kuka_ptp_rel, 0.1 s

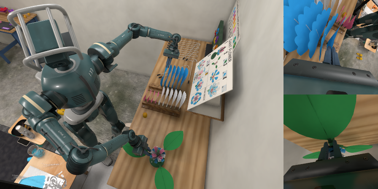R joints 87 9 -128 92 -140 49 -81, 513 -2 878, 55 14 -82, -27 96 -2, 16. L joints 93 96 -103 71 -59 92 -89, 304 582 1027, 4 -50 -86, -88 -42 20, 2. Torso joints 487. Base. Camera 665 -245 1877, -35 47 -81, 83 56 -3

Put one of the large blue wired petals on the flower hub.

R: PTP_REL {A1 1.06, A2 0.55, A3 0.43, A4 1.62, A5 0.95, A6 0.91, A7 0.15}
L: PTP_REL {A1 0.39, A2 0.62, A3 1.32, A4 0.68, A5 -0.46, A6 1.15, A7 0.85}
L: GRIP(0.2)
